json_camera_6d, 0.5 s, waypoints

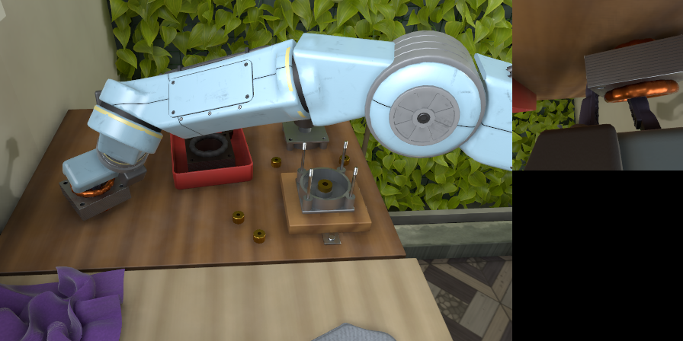R -223 5 678, -38 36 85, -76 41 -51, 30. Camera 463, 1 -77 -63
{"arm": {"position": [-0.223, 0.005, 0.678], "rotation": [0.533, 0.838, -0.120, -0.756, 0.408, -0.512], "gripper": 0.030}}

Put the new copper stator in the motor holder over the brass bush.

{"arm": {"position": [-0.223, 0.005, 0.677], "rotation": [0.533, 0.837, -0.120, -0.756, 0.408, -0.512], "gripper": 0.000}}
